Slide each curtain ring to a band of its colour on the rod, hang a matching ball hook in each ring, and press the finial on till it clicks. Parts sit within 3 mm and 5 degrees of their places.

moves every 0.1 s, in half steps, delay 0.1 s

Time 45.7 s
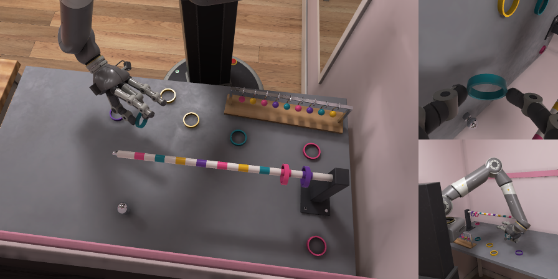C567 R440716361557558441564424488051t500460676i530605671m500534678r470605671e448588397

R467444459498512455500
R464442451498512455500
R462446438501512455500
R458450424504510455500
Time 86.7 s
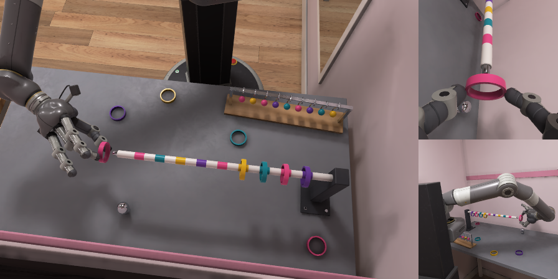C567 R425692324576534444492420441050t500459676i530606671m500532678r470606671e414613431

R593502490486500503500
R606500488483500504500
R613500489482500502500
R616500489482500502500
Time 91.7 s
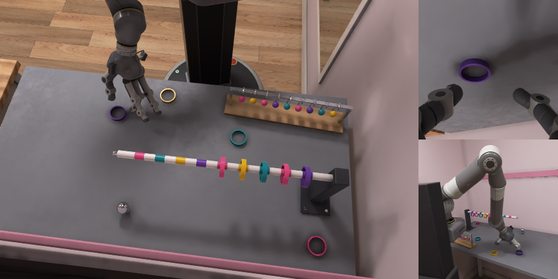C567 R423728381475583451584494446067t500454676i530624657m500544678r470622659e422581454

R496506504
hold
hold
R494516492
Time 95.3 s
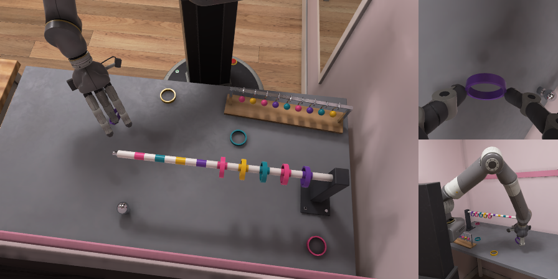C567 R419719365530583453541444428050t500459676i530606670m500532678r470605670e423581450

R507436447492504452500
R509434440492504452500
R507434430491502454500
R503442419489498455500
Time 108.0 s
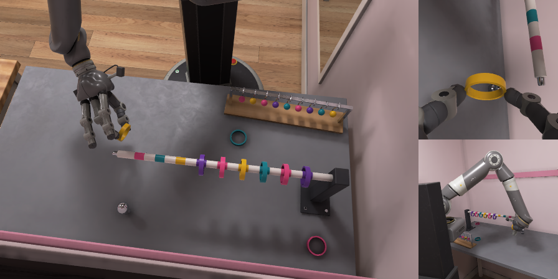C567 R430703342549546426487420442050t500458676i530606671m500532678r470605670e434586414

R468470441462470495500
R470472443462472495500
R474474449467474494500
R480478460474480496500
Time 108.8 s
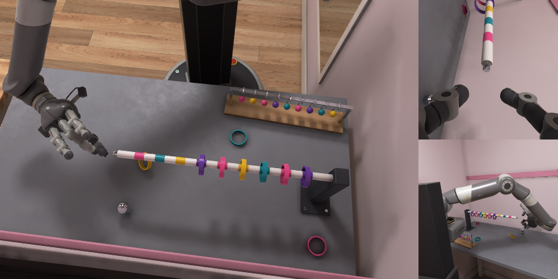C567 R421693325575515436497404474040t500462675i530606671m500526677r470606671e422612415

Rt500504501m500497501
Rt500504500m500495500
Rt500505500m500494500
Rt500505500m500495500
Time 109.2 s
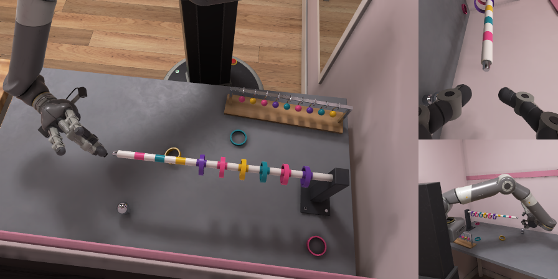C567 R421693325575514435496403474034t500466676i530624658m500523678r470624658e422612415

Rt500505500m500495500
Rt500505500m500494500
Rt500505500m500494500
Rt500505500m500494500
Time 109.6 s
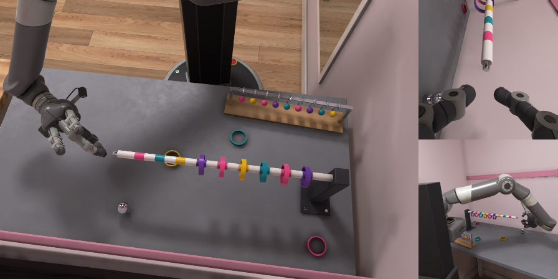C567 R421693325575514435496403474022t500472676i530624657m500517678r470624657e422612415

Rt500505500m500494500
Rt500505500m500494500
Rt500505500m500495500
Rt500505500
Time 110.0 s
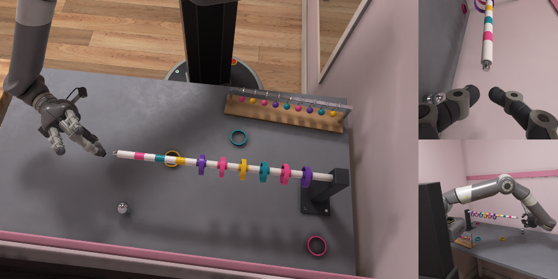C567 R421693325575515435496403474010t500477676i530624657m500510679r470624657e422612415

Rt500505500
R503500503499498501500t500501500m500509500
R509500517498496509500t500491500m500518500
R521502533495492517500t500482500m500525500
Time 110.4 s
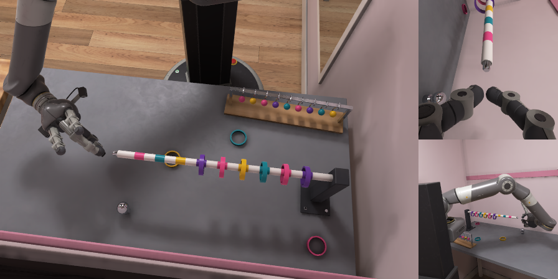C567 R421693326575515436498403475006t500482676i530624657m500511678r470624657e422611415

R533504549491488527500t500476500m500528500
R542506557489484533500t500479500m500522500
R547510562488482537500
R549516559485480540500
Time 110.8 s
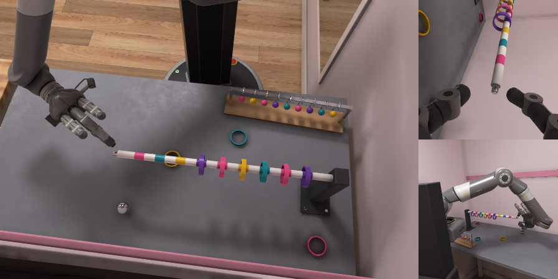C567 R428694335576525440517403481055t500461676i530624657m500539679r470624657e426601414

R549522550484478542500
R549528539484478542500
R545534525485478540500
R545542514485478540500
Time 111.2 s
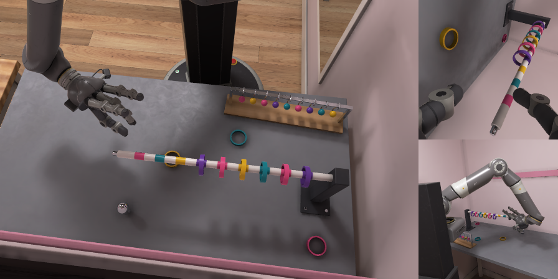C567 R439700347574542447548412498066t500454676i530624657m500544678r470624657e435588410

R544548499482478540500
R541552488482476540500
R537552483483476539500
R537550483483476539500
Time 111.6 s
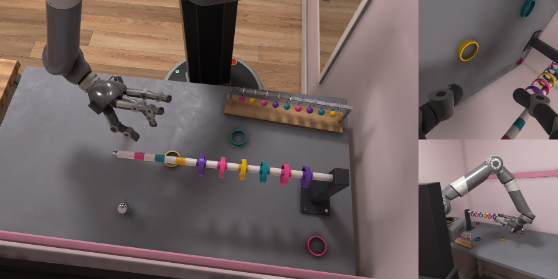C567 R449712347566559453573436523067t500454676i530624657m500544678r470624657e447585400

R533546484485478540500
R532542486485478540500
R531538487486478542500
R529534486486478542500
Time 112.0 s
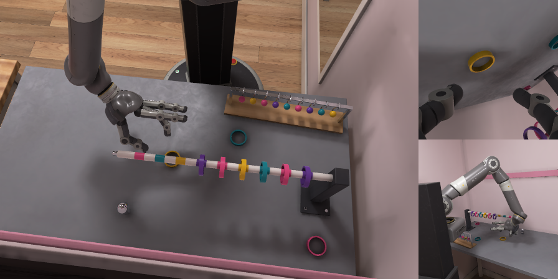C567 R455721344556570456582460541067t500454676i530624657m500544678r470624657e454584395

R526528489486480539500
R522524493487482535500
R518518495491486527500
R513514495495490520500
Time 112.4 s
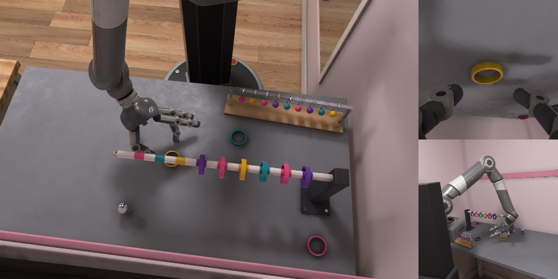C567 R461729341541579455582489557067t500454676i530624657m500544678r470624657e464582390

hold
R500500500500500503500
hold
hold
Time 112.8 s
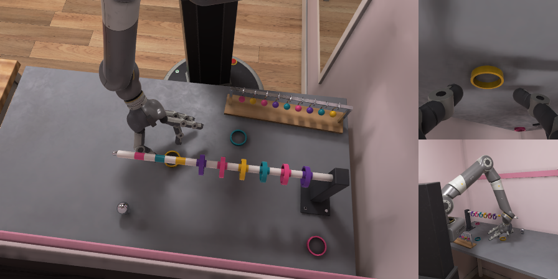C567 R462730341536582455580498560067t500454676i530624657m500544678r470624657e468581389

R509518490
R516534482
R517538478
R518532481
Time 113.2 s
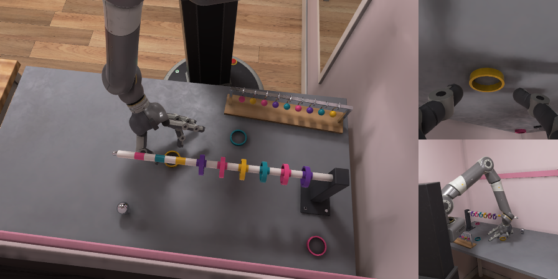C567 R464734339536582456580498560067t500454676i530624657m500544678r470624657e468584386

R509520490497500500500
R503506497
hold
hold
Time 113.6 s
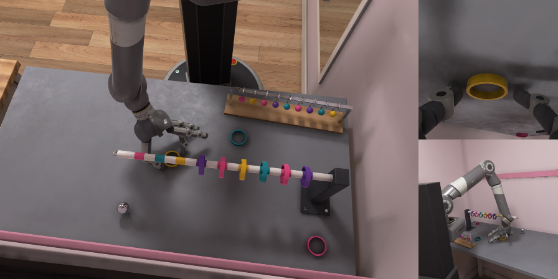C567 R466738336536582454580499560066t500454676i530624657m500544678r470624657e468588384

Rt500505500m500495500
hold
Rm500495500
Rt500505500m500494500
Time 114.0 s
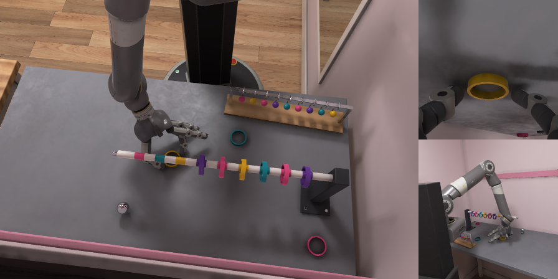C567 R466738336535582454580499560061t500456676i530624657m500540678r470624657e468588384

Rt500505500m500494500
Rt500505500m500494500
Rt500505500m500494500
Rt500501500m500499500
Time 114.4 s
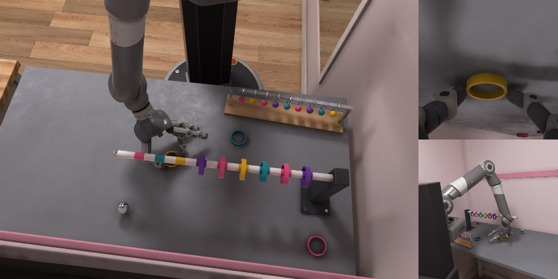C567 R466738336535582454580499560052t500459676i530624657m500534679r470624657e468588384

Rt500503499i500499501m500495498r500499501
Rt500504499i500494505m500493498r500495504
R500490503503500497500t500505499i500493506r500493506
R499466504505502494500i500492506m500495499r500493506
R492458506508508485500i500492506r500492506
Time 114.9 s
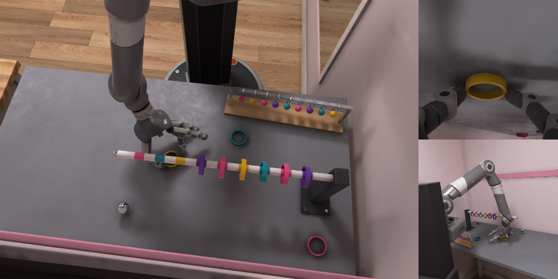C567 R466738336536582455580498560050t500459676i530620661m500533678r470620661e468588384

R482472511512516475500i500492506r500495504
R475486512515520465500i500493505
R472488513517522461500i500493505r500497502
R471484517518524460500r500499501
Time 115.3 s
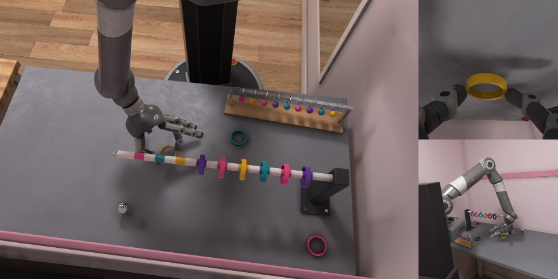C567 R462731338547577457584475548050t500459676i530610668m500533678r470614666e460587389

R468478517519524458500
R464470516518524457500r500499500
R460464515516524458500r500501499
R457458515516524458500r500501499
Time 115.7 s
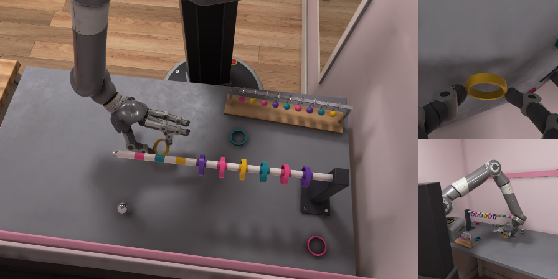C567 R456726342560568458580447529050t500459676i530606671m500533678r470612667e451590393

R455452516516522458500r500497502
R452446514516522458500
R448440512515522457500
R447436508516522455500
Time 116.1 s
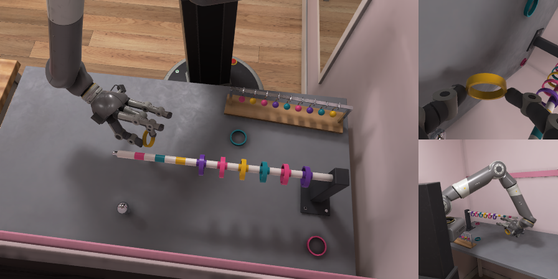C567 R446715345571553454562422507050t500459676i530606671m500533678r470610668e439593402

R446438500516522455500
R447442484514522455500
R446448467514522455500
R445458447514522458500
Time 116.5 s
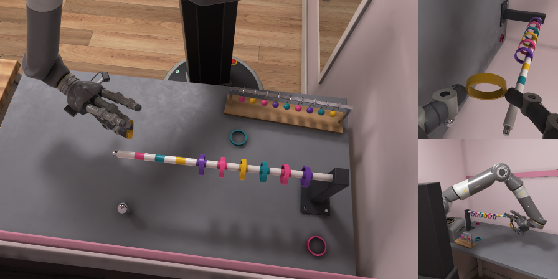C567 R434701345577534447533406488050t500459676i530606671m500533678r470609669e429597413

R449470429511522461500
R460482425510518468500
R471492433506512478500
R484498453502510486500
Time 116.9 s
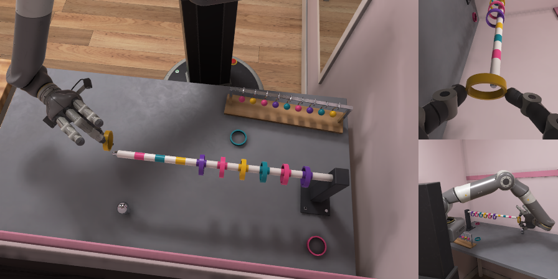C567 R422693329576517437501403475050t500459676i530606671m500533678r470609669e422611416

R495500479
hold
hold
R501500499
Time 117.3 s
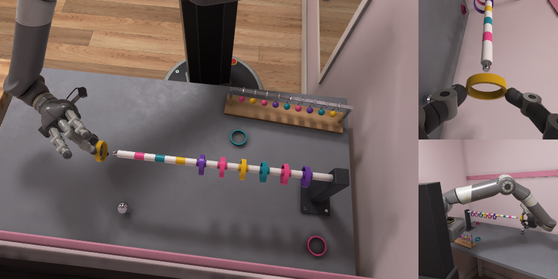C567 R421693325575514435496403474050t500459676i530606671m500533678r470609669e421613416

hold
R506500500
R525500496
R548500492500498503500
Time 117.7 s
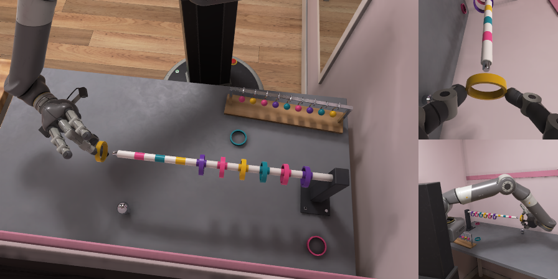C567 R421693325575514435496403475050t500459676i530606671m500533678r470609669e421612415

R575502489
R591502489
R603500488
R608498488
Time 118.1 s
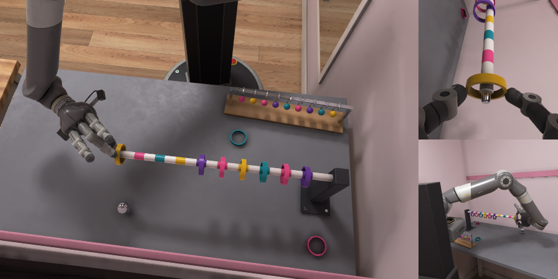C567 R436693323575515435497403475050t500459676i530606671m500533678r470609669e426605411

R611500488
R610500489
R597506491
R580510495
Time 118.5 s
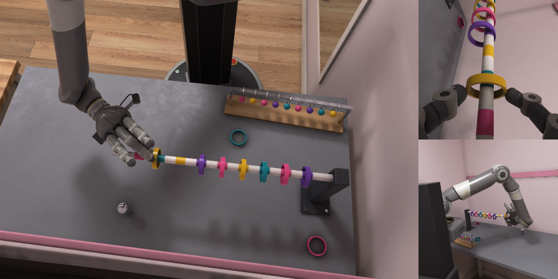C567 R461693320575515435497403475050t500459676i530606671m500533678r470609669e434597405

R554516498
R531516501
R513512504
R504504501
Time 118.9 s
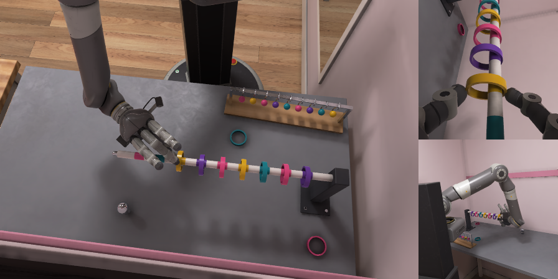C567 R474696319575515435497403475050t500459676i530606671m500533678r470609669e438596401

hold
hold
Rt500502500m500497500
Rt500499500m500499500
Rt500498500m500501500
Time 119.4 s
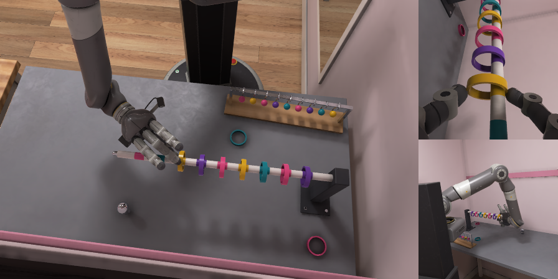C567 R474697320575515435497403475051t500460676i530606671m500534678r470609669e438596401

Rt500497500m500503500
Rt500496500m500504500
Rt500493500i500505497m500509500r500504497
Rt500496500i500512492r500510493
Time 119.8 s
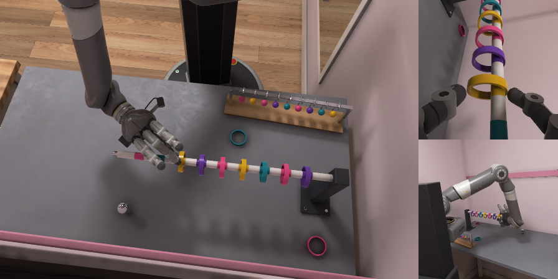C567 R475697319575515435497403475057t500457676i530606671m500538678r470609669e438597401

Ri500513491r500512491
Ri500510492r500510492
Ri500506495r500506495
R496500513i500505496
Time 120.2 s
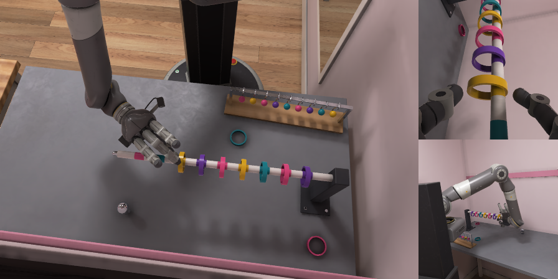C567 R475697319575515435497403475067t500454676i530618663m500544678r470620662e438597401

R493500537r500504496
R499496548506502505500i500504496
R519490542516508515500
R540488528524512524500i500504496
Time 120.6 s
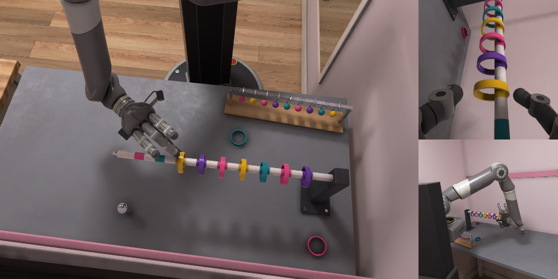C567 R474697326574517435498404473067t500454676i530622660m500544678r470624658e438593403

R553486519530514530500
R557486514533516532500
R559488516533518532500
R559490516533518532500
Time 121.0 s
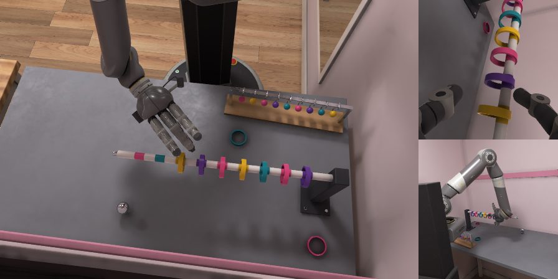C567 R484695331560545434513413453067t500454676i530621660m500544678r470625657e457570405

R559490516533520532500
R560492517531522531500
R562496521531524531500i500505496
R556500521528524528500
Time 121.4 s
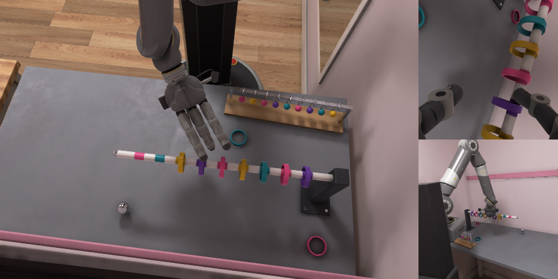C567 R496694335536572441522432431067t500454676i530621660m500544678r470625657e483553412

R548500522524520524500i500503497
R539500522521516522500
R535498521518516522500
R535498521517514520500
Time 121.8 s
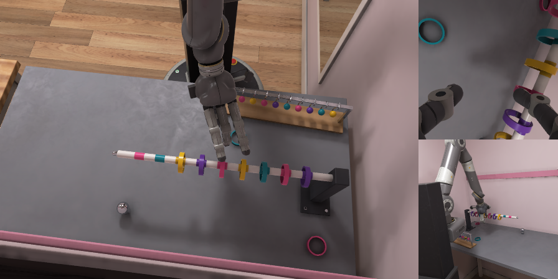C567 R507694340513587452521450416067t500454676i530625657m500544678r470625657e499546419

R536498522518514519500
R532498521518514519500
R537500528521516525500
R546502536527520530500e553512489
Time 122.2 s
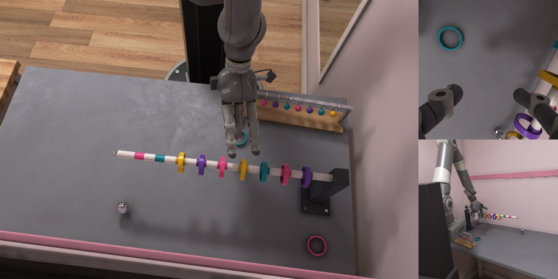C567 R514694346492594466517467407067t500454676i530625656m500544678r470625657e515545422

R550504537528522534500e554522473
R547514535528524534500
R547530529527524533500
R544546523526524531500
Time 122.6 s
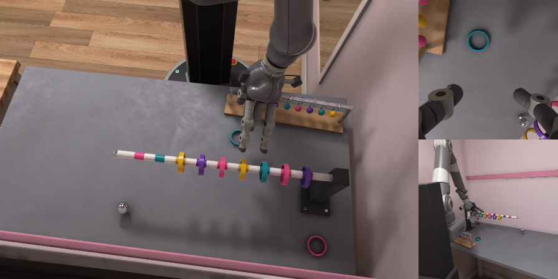C567 R523695354468594486507488401067t500454676i530625656m500544678r470625657e524550417

R532574510518522527500
R515596495511518524500
R502606486504512517500
R496604480496508510500
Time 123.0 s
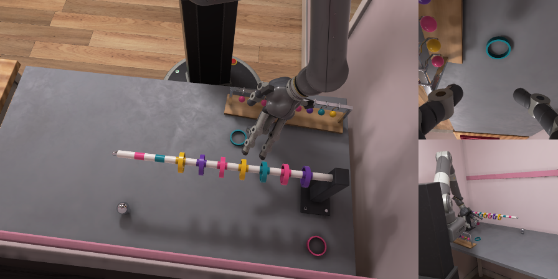C567 R530710357449586507491502400067t500454676i530625656m500544678r470625657e542568401

R493584480493504507500
R494562483493500505500
R495534490
R497510497
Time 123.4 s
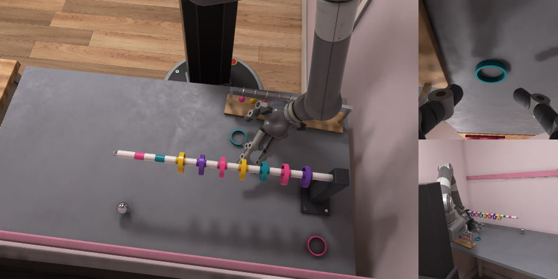C567 R529730353443582507487499401067t500454676i530625656m500544678r470625657e551587391

R500500500499500499500
hold
R499500499
R490512499
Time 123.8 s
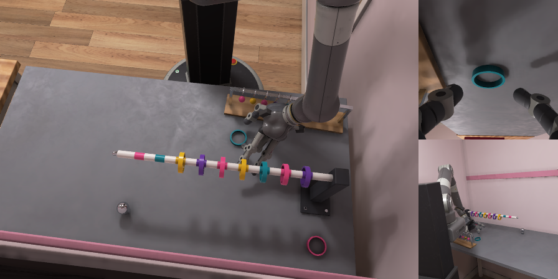C567 R529731353443582506487498401067t500454676i530625656m500544678r470625657e551587392

R480528501
R475536501
R476536500
R486520501
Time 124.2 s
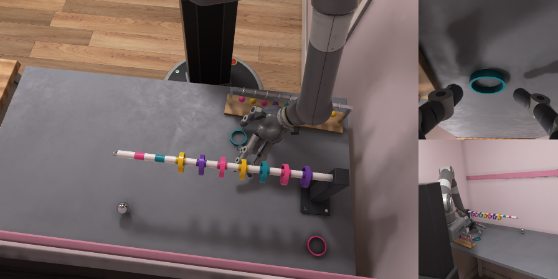C567 R525736353443582506487498401067t500454676i530625656m500544678r470625657e551590389

R496506502
hold
hold
Rt500505501m500495500
Rt500505500
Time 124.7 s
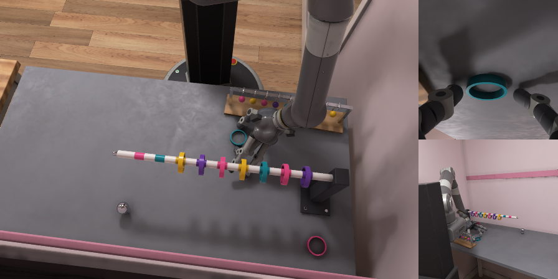C567 R523738353443582506487498401067t500454676i530625656m500544678r470625657e551592388

Rm500495500
R499502499t500505500m500495500
Rt500505500m500494500
Rt500505500m500494500
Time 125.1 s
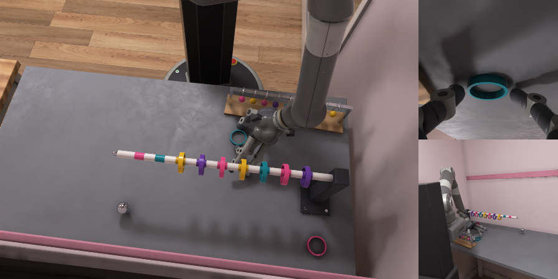C567 R523738353443582507487499401058t500457676i530625656m500538679r470625657e551592388

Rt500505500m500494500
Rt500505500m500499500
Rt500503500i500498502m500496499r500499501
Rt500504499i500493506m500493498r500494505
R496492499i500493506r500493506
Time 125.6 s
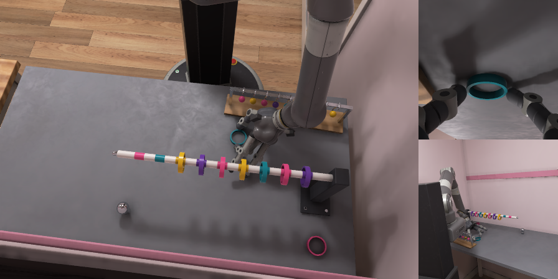C567 R523738353443582507487499401052t500459676i530624657m500534679r470624657e551592388

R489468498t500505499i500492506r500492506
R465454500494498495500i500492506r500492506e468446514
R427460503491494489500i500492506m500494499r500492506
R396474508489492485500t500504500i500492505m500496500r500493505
